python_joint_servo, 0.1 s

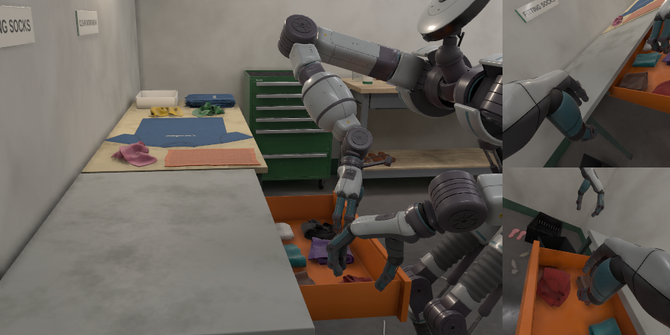R joints 140 13 -133 133 11 -43 109, 475 155 840, 9 15 -99, 53 83 17, 38, tips 22 28 153, 30 87 155, 6 86 155. L joints 145 103 -123 115 107 -40 -35, 568 507 902, 17 -12 -98, -80 57 -20, 64, tips 21 -16 153, 30 -100 155, 6 -100 155. Torso joints 395. Base. Camera 906 1321 1394, -13 -94 -30, -99 13 1
right.servo_j([2.450, 0.224, -2.325, 2.328, 0.196, -0.759, 1.903])
right.gripper.move(0.038)
right.move_thumb(0.022, 0.028, 0.153)
right.move_index(0.030, 0.087, 0.155)
right.move_middle(0.006, 0.086, 0.155)
left.servo_j([2.524, 1.799, -2.141, 2.001, 1.866, -0.706, -0.605])
left.gripper.move(0.064)
left.move_thumb(0.021, -0.016, 0.153)
left.move_index(0.030, -0.100, 0.155)
left.move_middle(0.006, -0.100, 0.155)
torso.move(0.395)
base.move(0.000, 0.000, 0.000)

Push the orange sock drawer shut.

right.servo_j([2.389, 0.234, -2.262, 2.352, 0.257, -0.916, 1.894])
right.gripper.move(0.031)
right.move_thumb(0.022, 0.032, 0.153)
right.move_index(0.030, 0.082, 0.155)
right.move_middle(0.006, 0.082, 0.155)
left.servo_j([2.525, 1.799, -2.139, 2.002, 1.865, -0.707, -0.603])
torso.move(0.394)
